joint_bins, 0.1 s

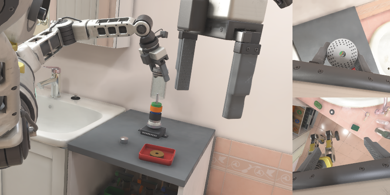R joints 5 134 23 96 -41 107 -159, 310 -347 364, 0 0 -100, 0 -100 0, 110. L joints 121 53 -106 87 87 -79 -135, 569 331 236, 49 10 -87, 21 -98 0, 58. Torso joints 370. Base. Camera 96 -659 453, 38 89 -27, 93 -36 11

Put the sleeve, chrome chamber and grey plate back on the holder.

128 128 128 128 128 128 128 255 124 130 127 131 125 132 131 123 128 128 128 128
